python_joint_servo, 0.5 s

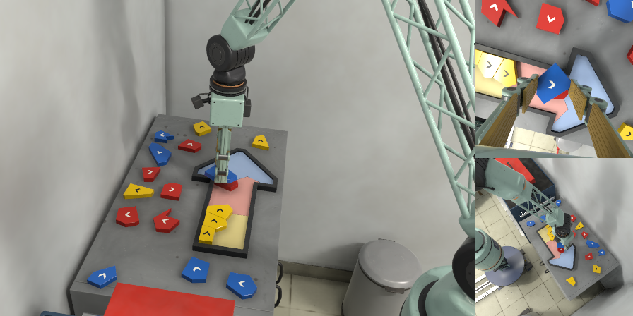R joints 35 34 114 2 33 -46, 591 -389 83, 0 2 -100, 16 -99 -2, 65. Torso joints 149. Base. Camera 469 628 886, 6 -80 -60, -99 -14 8
arm.servo_j([0.618, 0.586, 1.991, 0.041, 0.577, -0.808])
arm.gripper.move(0.065)
torso.move(0.149)
base.move(0.000, 0.000, 0.000)

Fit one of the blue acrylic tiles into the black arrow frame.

arm.servo_j([0.778, 0.636, 1.879, 0.002, 0.627, -0.796])
arm.gripper.move(0.057)
